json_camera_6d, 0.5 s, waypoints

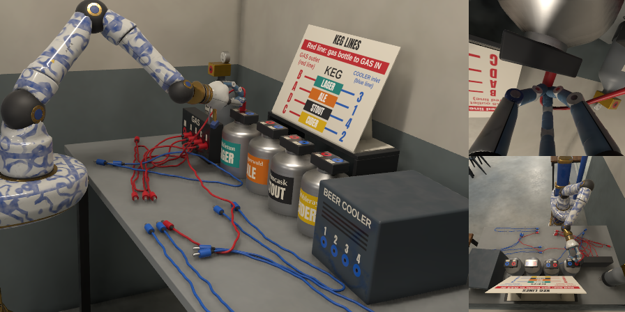R 19 -184 1945, 69 2 72, -62 -49 61, 2, tips 0 -7 146, 1 7 147, -11 8 149. Base. Camera 1478, 6 -94 -33
{"arm": {"position": [0.019, -0.184, 1.945], "rotation": [-0.365, 0.872, 0.326, -0.623, -0.489, 0.611], "gripper": 0.002, "thumb": [0.000, -0.007, 0.146], "index": [0.001, 0.007, 0.147], "middle": [-0.011, 0.008, 0.149]}, "base": [0.000, 0.000, 0.000]}

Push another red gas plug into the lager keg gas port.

{"arm": {"position": [0.021, -0.189, 1.945], "rotation": [-0.382, 0.868, 0.316, -0.618, -0.494, 0.611], "gripper": 0.000, "thumb": [0.000, -0.002, 0.143], "index": [-0.003, -0.003, 0.142], "middle": [0.001, -0.001, 0.142]}, "base": [0.000, 0.000, 0.000]}
